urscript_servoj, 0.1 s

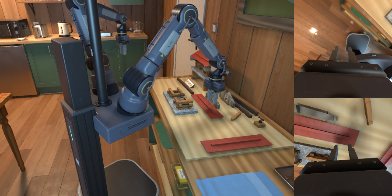R joints -8 38 -32 96 0 45 -5, 476 -325 104, 0 0 -100, -20 -98 0, 32. L joints 20 -7 9 114 -20 70 -5, 316 327 283, 0 0 -100, 0 -100 0, 29. Torso joints 539. Base. Camera -418 -873 610, 55 71 -44, 78 -62 -1
servoj([-0.1438, 0.6626, -0.5523, 1.6759, -0.0037, 0.7795, -0.0904]) # right
rq_move(181) # right
servoj([0.3428, -0.1243, 0.1547, 1.9829, -0.3438, 1.2293, -0.0838]) # left
rq_move(188) # left
set_torso([0.539])
set_base([0.000, 0.000, 0.0000])

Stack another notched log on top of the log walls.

servoj([-0.0041, 0.7150, -0.4937, 1.5063, -0.0065, 0.8507, -0.2635]) # right
set_base([0.000, 0.000, 0.0003])
